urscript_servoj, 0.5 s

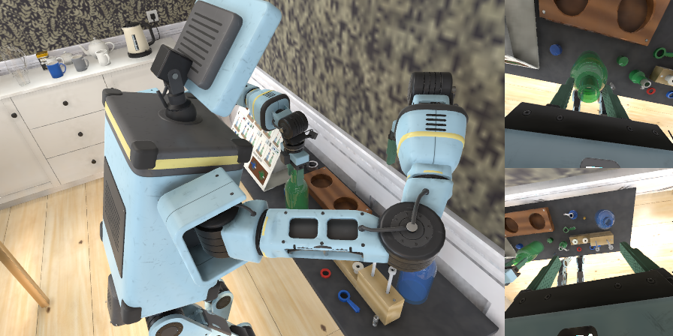R joints 115 49 -68 92 94 -115 44, 507 -313 401, 0 0 -100, 0 -100 0, 110. L joints 106 24 -96 107 -97 84 -103, 430 61 177, 1 0 -100, -11 -99 -1, 54. Torso joints 452. Base. Camera -82 -716 941, 33 72 -61, 87 -49 -11
servoj([2.0135, 0.8569, -1.1911, 1.6014, 1.6387, -2.0008, 0.7679]) # right
rq_move(0) # right
servoj([1.8580, 0.4165, -1.6703, 1.8596, -1.6856, 1.4696, -1.7948]) # left
rq_move(131) # left
set_torso([0.452])
set_base([0.000, 0.000, 0.0000])

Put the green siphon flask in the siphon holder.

rq_move(233) # left
